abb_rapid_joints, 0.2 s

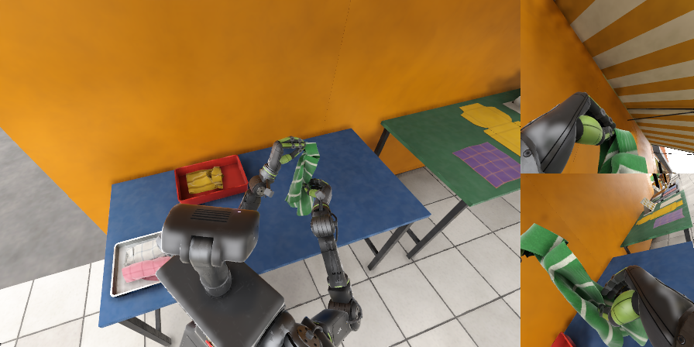R joints 42 12 -38 116 18 -67 101, 530 61 1154, 28 90 -33, 95 -30 -1, 17, tips 15 31 124, 21 63 125, 4 63 125, -12 64 121, -28 65 109. L joints 26 -1 -5 120 31 -11 9, 532 118 1324, 81 -54 22, -4 -43 -90, 0, tips 13 -39 125, 21 -46 124, 4 -49 126, -13 -47 122, -27 -49 109. Torso joints 471. Base. Camera -55 -211 1909, 50 45 -74, 66 -75 -2
T_ROB_R: MoveAbsJ [42.3,12.1,-37.9,116.2,17.9,-66.6,101.0], vmax, fine, tool0;
T_ROB_R: g_MoveTo 16.9;
T_ROB_R: Set_thumb [15.3,30.9,123.9];
T_ROB_R: Set_index [20.9,62.7,125.2];
T_ROB_R: Set_middle [4.3,62.9,125.0];
T_ROB_R: Set_ring [-12.5,63.8,121.2];
T_ROB_R: Set_little [-27.7,65.3,109.4];
T_ROB_L: MoveAbsJ [25.8,-1.4,-5.2,120.1,30.8,-11.0,9.4], vmax, fine, tool0;
T_ROB_L: g_MoveTo 0.0;
T_ROB_L: Set_thumb [12.7,-39.1,125.0];
T_ROB_L: Set_index [21.0,-45.6,124.0];
T_ROB_L: Set_middle [3.8,-49.1,126.0];
T_ROB_L: Set_ring [-12.5,-46.9,121.7];
T_ROB_L: Set_little [-27.4,-49.2,109.1];
Set_torso [470.6];
Set_base [0.0,0.0,0.0];

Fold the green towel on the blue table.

T_ROB_R: MoveAbsJ [43.1,12.0,-39.6,115.0,17.1,-65.6,102.3], vmax, fine, tool0;
T_ROB_R: g_MoveTo 17.2;
T_ROB_R: Set_thumb [15.4,30.6,123.9];
T_ROB_R: Set_index [20.9,62.9,125.2];
T_ROB_R: Set_middle [4.3,62.6,125.2];
T_ROB_R: Set_ring [-12.5,63.7,121.3];
T_ROB_R: Set_little [-27.7,65.2,109.4];
T_ROB_L: MoveAbsJ [25.7,-1.4,-5.3,120.1,30.8,-10.9,9.4], vmax, fine, tool0;
T_ROB_L: Set_thumb [18.8,-70.3,110.6];
T_ROB_L: Set_index [19.0,-31.8,117.5];
T_ROB_L: Set_middle [5.3,-39.1,120.6];
T_ROB_L: Set_ring [-12.5,-47.6,121.6];
T_ROB_L: Set_little [-27.5,-49.9,109.1];
